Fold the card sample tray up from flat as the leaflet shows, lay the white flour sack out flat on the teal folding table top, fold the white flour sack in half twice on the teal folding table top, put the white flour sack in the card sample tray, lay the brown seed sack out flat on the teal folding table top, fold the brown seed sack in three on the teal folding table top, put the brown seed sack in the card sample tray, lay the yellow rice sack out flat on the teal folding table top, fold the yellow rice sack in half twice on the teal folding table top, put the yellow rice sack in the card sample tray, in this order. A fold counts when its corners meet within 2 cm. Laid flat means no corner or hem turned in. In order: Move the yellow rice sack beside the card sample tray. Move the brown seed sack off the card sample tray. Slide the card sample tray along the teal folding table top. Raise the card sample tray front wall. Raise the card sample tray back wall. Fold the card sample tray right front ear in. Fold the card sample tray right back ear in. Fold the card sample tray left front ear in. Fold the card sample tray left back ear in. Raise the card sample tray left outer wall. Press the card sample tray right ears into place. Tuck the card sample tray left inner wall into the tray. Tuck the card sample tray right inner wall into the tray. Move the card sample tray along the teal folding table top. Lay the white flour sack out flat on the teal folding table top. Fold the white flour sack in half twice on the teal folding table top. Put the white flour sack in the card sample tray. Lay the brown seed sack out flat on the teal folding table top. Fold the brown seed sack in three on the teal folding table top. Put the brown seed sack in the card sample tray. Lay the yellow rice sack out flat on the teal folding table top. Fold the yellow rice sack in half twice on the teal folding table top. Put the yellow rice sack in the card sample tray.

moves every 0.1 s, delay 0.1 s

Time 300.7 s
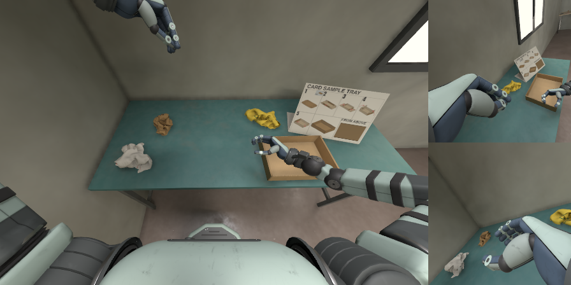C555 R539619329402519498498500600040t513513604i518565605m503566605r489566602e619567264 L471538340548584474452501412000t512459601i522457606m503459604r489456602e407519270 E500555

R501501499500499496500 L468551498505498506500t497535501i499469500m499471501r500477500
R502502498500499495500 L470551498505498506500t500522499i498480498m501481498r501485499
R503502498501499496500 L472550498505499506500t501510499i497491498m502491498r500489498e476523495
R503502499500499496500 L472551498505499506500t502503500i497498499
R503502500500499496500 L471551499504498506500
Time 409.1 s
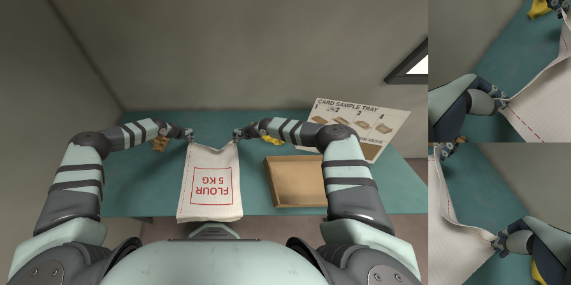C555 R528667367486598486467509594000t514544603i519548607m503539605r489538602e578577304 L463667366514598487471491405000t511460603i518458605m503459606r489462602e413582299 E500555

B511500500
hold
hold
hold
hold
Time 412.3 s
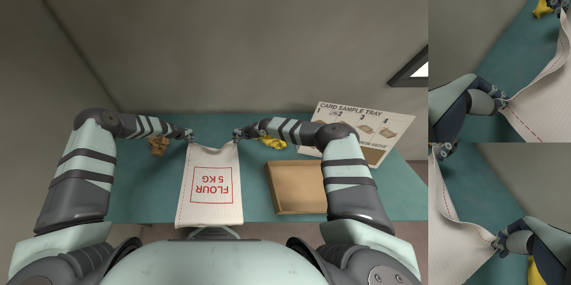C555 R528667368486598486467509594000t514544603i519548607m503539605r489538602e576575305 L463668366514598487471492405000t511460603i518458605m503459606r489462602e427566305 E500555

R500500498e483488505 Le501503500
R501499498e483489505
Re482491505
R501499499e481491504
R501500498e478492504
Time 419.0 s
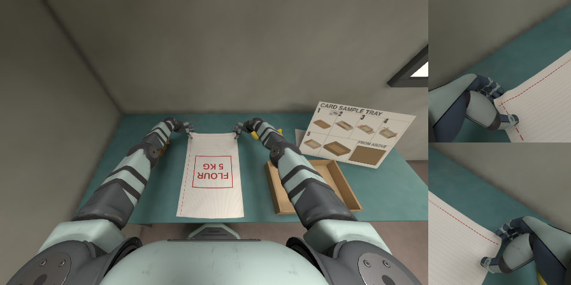C555 R531676389462592486498514599047t513509604i518569605m503569605r489568602e553598304 L460676388538592487502485401047t513491604i517431605m503432605r489432602e442599302 E500555

Li500501500
Ri500499500 Lt500499500
R500497496 L500497496
hold
R500496496 L500496496
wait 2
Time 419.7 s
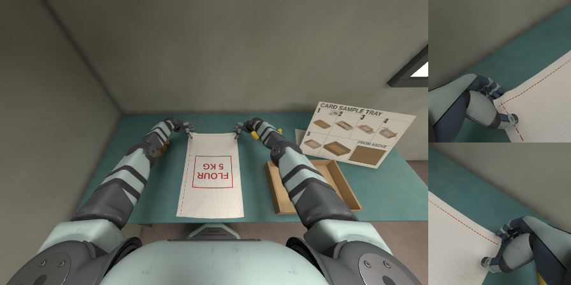C555 R531675389462592486498514599045t512510604i517568605m503568605r489569602e553597305 L460676388538592487502485401045t513489604i518432605m503432605r489431602e441599303 E500555

R505494496 L495494495
R514487496 L486487496
R520481496 L480480496
R522478496 L479478496
R521473496 L479473496
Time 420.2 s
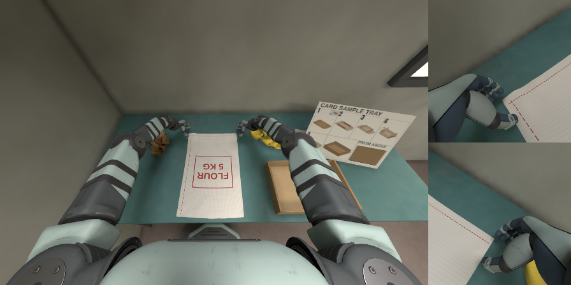C555 R537670388462592486498514599045t512510604i517568605m503568605r489569602e560589306 L454670387538592487502485401045t513489604i518432605m503432605r489431602e434590305 E500555

R521466496 L480467496
R520463491502497498500 L481463490503504502500
R517467479507491495500e528456492 L483467478508510504500
R516471467512485494500 L484471467512515506500
R514475458514481493500 L486475459514518508500e469459482
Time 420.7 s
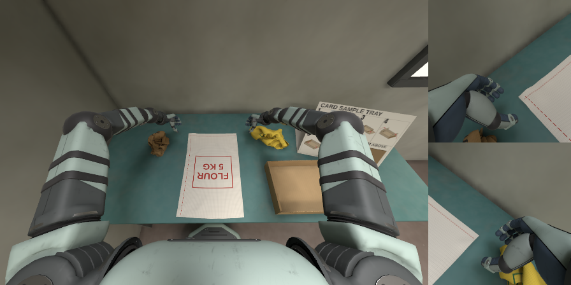C555 R548653383468594490490507599045t512510604i517568605m503568605r489569602e573567305 L443654381532594491492494401045t513489604i518432605m503432605r489431602e421567303 E500555

R513477455514479492500 L488477455515520508500
R513478455515479492500 L488479454515521508500
R510484465512484494500 L490484465511516507500
R505493483505492497500 L495492483505508503500
hold
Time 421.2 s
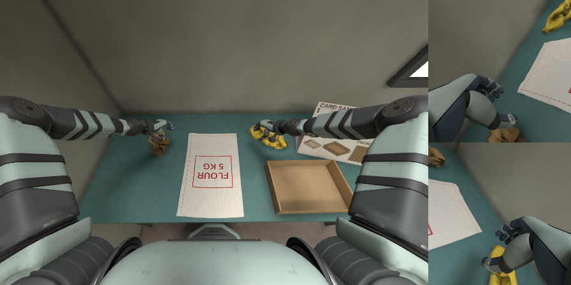C555 R555643364481598507458486590045t512510604i517568605m503568605r489569602e588548296 L437643362518598507460514409045t513489604i517432605m503432605r489431602e406548293 E500555

R500501501
hold
hold
hold
R500498496 L500498496
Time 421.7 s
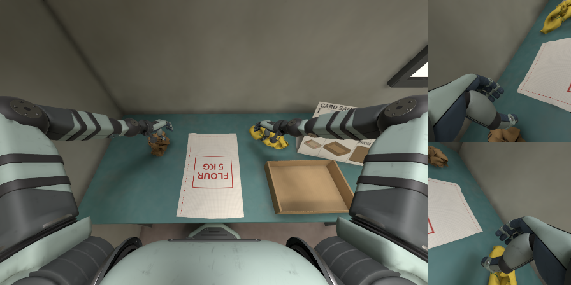C555 R555643363481598506457487589045t512510604i517568605m503568605r489569602e589547294 L437644362518598507460514410045t513489604i517432605m503432605r489431602e405547291 E500555

R500498497 L500498497
hold
hold
hold
B493501500
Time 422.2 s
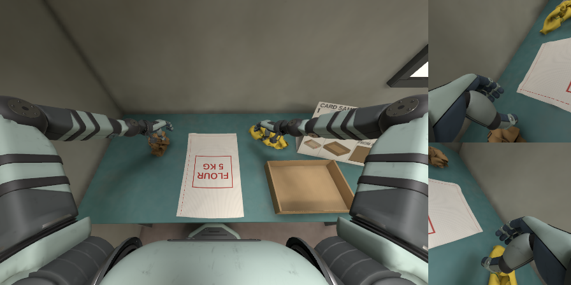C555 R555643363481598505457487589045t512510604i517568605m503568605r489569602e589547294 L437643361518598507460514410045t513489604i517432605m503432605r489431602e405547291 E500555

B479502500
B464503501
B453504501
B446505501
B444505501
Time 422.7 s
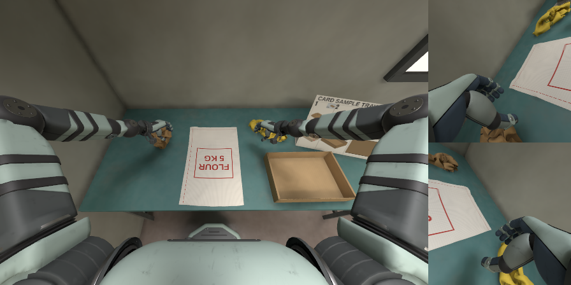C555 R555643362481598506457487589045t512510604i517568605m503568605r489569602e589546295 L437643360518598507460514410045t513489604i517432605m503432605r489431602e405546293 E500555

B447504501
B456503501
B469503501
B484502500
R500501502
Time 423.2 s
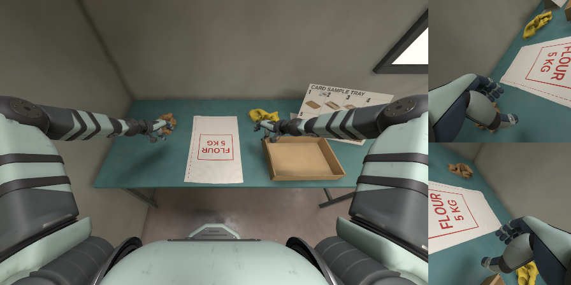C555 R555643365481598506457486589045t512510604i517568605m503568605r489569602e589547298 L437643363518598507460514410045t513489604i517432605m503432605r489431602e406548295 E500555

hold
hold
hold
L500496494
hold
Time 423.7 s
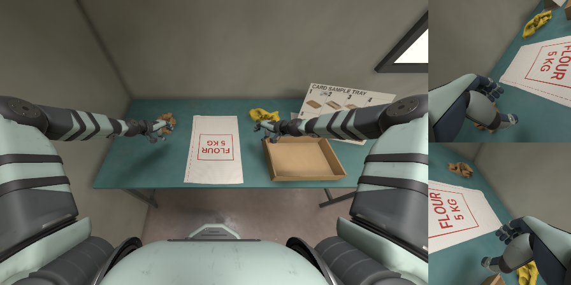C555 R555643363481598505457487589045t512510604i517568605m503568605r489569602e589547293 L437644361518598506460513410045t513489604i517432605m503432605r489431602e405547290 E500555

hold
hold
hold
R499501496t501501500 L502501497
R491510482498501498500t501504500i500497500m500497500r500496500 L509510483498499502500t500497500i500503500m500504500r500504500
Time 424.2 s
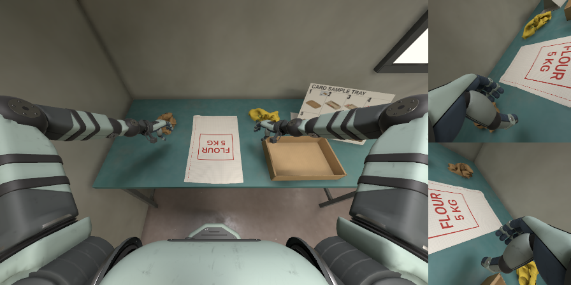C555 R555643363481598505457487589045t512510604i517568605m503568605r489569602e589547294 L437644361518598507460514410045t513489604i517432605m503432605r489431602e405547291 E500555

R483520469497501495500t501510500i500495500 L517520469496499505500t501490499i500506500m500503500
R480525463496501494500t500501500i500499500m500499500r500499500 L520525464496499506500t500499500i500501500m500501500r500501500
R480526462495501494500t500504500i500497500m500499500r500499500 L521526465496499506500t500497500i500502500m500502500r500501500
R479526463495501494500t500498500i501500500 L521527465495499506500t499502500i500499500m500501500
R479526463495501494500t500499500 L521526465495499506500
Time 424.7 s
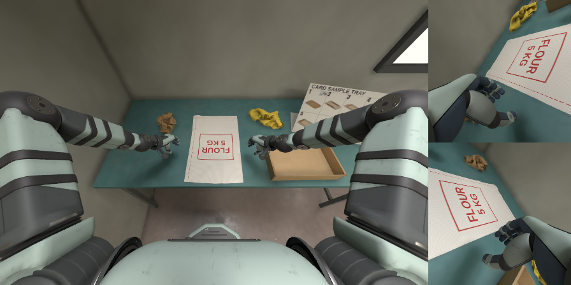C555 R546655346490600499458497591036t513516604i517564605m503565605r489566602e584546297 L447656346509600500460504408037t513485604i517436605m503435605r489434602e410547295 E500555

R479525463496501494500i500501500 L521526464495499506500
R479525463496502494500 L521526464495499505500t500501500
R479526463495502494500 L521526464495499505500
R480526464495501494500 L521526466495499506500
R484524471497500495500 L516525473496499505500
